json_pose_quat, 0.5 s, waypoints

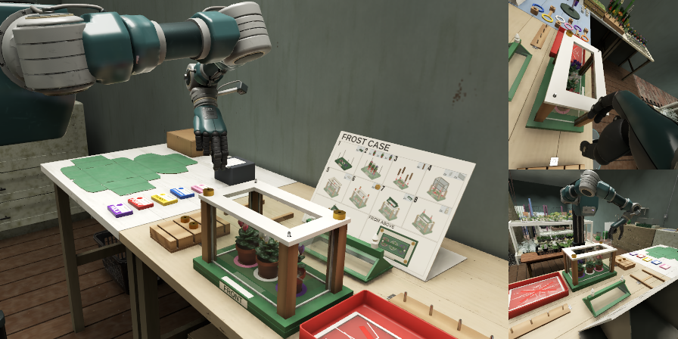R 471 28 244, 0 0 -100, -40 -92 0, 39, tips 15 20 124, 23 74 125, 6 74 125, -10 40 66, -22 39 60. Base. Camera -140 -849 565, 61 73 -30, 77 -64 1
{"arm": {"position": [0.471, 0.028, 0.244], "rotation": [0.001, 0.979, -0.203, 0.001], "gripper": 0.039, "thumb": [0.015, 0.020, 0.124], "index": [0.023, 0.074, 0.125], "middle": [0.006, 0.074, 0.125], "ring": [-0.010, 0.040, 0.066], "little": [-0.022, 0.039, 0.060]}, "base": [0.000, 0.000, 0.000]}

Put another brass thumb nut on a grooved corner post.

{"arm": {"position": [0.455, 0.123, 0.189], "rotation": [0.002, 0.980, 0.201, 0.000], "gripper": 0.040, "thumb": [0.015, 0.019, 0.124], "ring": [-0.010, 0.040, 0.065], "little": [-0.021, 0.039, 0.060]}}
